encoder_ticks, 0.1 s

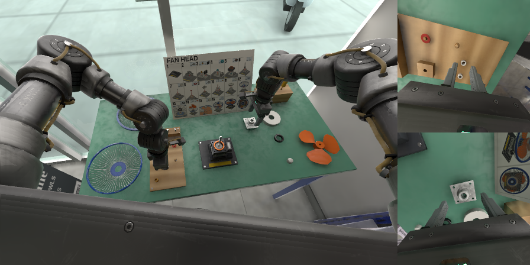R joints 89 12 -127 61 -56 16 40, 627 -204 74, 0 0 -100, 97 26 0, 78. L joints 85 20 -125 123 -60 -24 113, 355 175 53, 0 0 -100, -97 -25 0, 29. Torso joints 816. Camera 119 8 697, 53 6 -85, 11 -99 0
3057,2179,604,2742,1412,2227,2499,78,3011,2280,627,3448,1360,1781,3330,29,816

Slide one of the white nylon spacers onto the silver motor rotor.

3057,2179,604,2742,1412,2228,2499,78,3005,2280,626,3442,1363,1777,3325,29,816
